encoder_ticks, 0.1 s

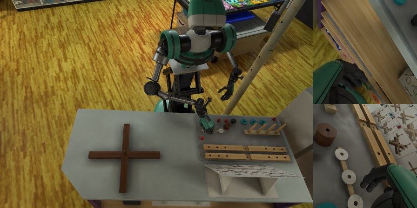R joints 36 31 -50 103 32 -67 23, 492 -50 885, 0 0 -100, 88 48 0, 49, tips 15 15 124, 23 79 125, 6 79 125, -10 40 66, -21 39 60. L joints -55 26 21 134 67 -53 62, 238 215 860, 12 -90 -41, -58 -40 71, 56, tips 15 -11 124, 21 -82 125, 4 -83 125, -12 -82 121, -28 -85 109. Torso joints 324. Base. Camera 1022 -663 2077, -55 23 -80, 29 95 8
2462,2400,1481,3225,2407,1287,2313,49,15,15,124,23,79,125,6,79,125,-10,40,66,-21,39,60,1427,2343,2292,3575,2806,1442,2748,56,15,-11,124,21,-82,125,4,-83,125,-12,-82,121,-28,-85,109,324,0,0,2048

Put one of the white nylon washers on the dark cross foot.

2448,2396,1475,3209,2392,1313,2311,49,15,15,124,23,79,125,6,79,125,-10,40,66,-21,39,60,1426,2343,2293,3575,2806,1442,2748,56,15,-12,124,21,-83,125,4,-82,125,-12,-82,121,-28,-85,109,324,0,0,2048
